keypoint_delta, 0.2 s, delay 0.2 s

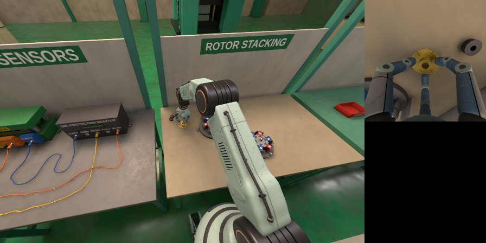R 7 672 572, 0 100 0, -14 0 99, 44, tips 0 -30 146, 27 16 146, -25 14 147. Base. Camera 700, 0 76 65, 100 0 0

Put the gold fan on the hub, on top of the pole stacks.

R500511500498501515502501486t500507500i494496500m508495500 B500500500
